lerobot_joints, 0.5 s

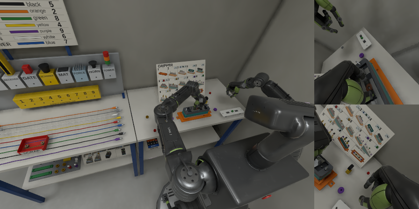R joints 61 72 -43 108 74 -78 22, 489 -366 181, -1 -1 -100, 99 15 -1, 9, tips 15 29 125, 15 64 125, 6 43 74, -10 40 66, -21 39 60. L joints 83 -2 -84 59 99 -64 -35, 505 -145 80, 0 8 -100, 2 100 8, 6, tips 15 -31 125, 15 -62 126, 7 -44 66, -10 -41 58, -21 -40 53. Torso joints 354. Base. Camera -48 382 815, 64 -25 -72, -29 -95 7
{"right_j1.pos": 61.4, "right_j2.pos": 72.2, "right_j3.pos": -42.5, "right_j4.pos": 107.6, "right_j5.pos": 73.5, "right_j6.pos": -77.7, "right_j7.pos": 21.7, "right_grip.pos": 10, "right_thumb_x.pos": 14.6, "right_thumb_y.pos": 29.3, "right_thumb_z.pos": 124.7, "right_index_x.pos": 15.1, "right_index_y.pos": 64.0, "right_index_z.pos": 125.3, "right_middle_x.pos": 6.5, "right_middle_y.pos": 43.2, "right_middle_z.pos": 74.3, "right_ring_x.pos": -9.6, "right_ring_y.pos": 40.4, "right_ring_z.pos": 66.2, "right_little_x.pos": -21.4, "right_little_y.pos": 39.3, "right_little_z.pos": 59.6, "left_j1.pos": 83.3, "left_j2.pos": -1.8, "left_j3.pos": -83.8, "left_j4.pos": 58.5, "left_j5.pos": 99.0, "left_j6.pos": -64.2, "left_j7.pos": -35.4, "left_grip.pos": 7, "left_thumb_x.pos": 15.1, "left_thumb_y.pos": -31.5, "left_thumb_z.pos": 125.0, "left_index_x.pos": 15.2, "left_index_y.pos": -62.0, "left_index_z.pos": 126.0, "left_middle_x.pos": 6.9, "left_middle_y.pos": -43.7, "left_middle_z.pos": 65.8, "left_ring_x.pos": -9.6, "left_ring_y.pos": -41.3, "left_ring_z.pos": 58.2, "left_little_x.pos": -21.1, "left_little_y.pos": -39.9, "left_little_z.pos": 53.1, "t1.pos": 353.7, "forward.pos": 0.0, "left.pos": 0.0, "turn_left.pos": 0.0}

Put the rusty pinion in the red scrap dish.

{"right_j1.pos": 61.4, "right_j2.pos": 72.2, "right_j3.pos": -42.5, "right_j4.pos": 107.7, "right_j5.pos": 73.5, "right_j6.pos": -77.7, "right_j7.pos": 21.7, "right_grip.pos": 10, "right_thumb_x.pos": 14.3, "right_thumb_y.pos": 29.3, "right_thumb_z.pos": 124.7, "right_index_x.pos": 15.0, "right_index_y.pos": 63.7, "right_index_z.pos": 125.3, "right_middle_x.pos": 6.4, "right_middle_y.pos": 43.2, "right_middle_z.pos": 74.4, "right_ring_x.pos": -9.6, "right_ring_y.pos": 40.4, "right_ring_z.pos": 66.3, "right_little_x.pos": -21.6, "right_little_y.pos": 39.3, "right_little_z.pos": 59.1, "left_j1.pos": 84.9, "left_j2.pos": -1.9, "left_j3.pos": -82.7, "left_j4.pos": 58.6, "left_j5.pos": 99.4, "left_j6.pos": -65.8, "left_j7.pos": -34.6, "left_grip.pos": 0, "left_thumb_x.pos": 15.2, "left_thumb_y.pos": -37.5, "left_thumb_z.pos": 123.0, "left_index_x.pos": 16.2, "left_index_y.pos": -56.0, "left_index_z.pos": 124.0, "left_middle_x.pos": 5.9, "left_middle_y.pos": -44.5, "left_middle_z.pos": 66.6, "left_ring_x.pos": -10.2, "left_ring_y.pos": -41.7, "left_ring_z.pos": 58.8, "left_little_x.pos": -21.5, "left_little_y.pos": -40.6, "left_little_z.pos": 53.6, "t1.pos": 353.7, "forward.pos": 0.0, "left.pos": -0.2, "turn_left.pos": 0.0}
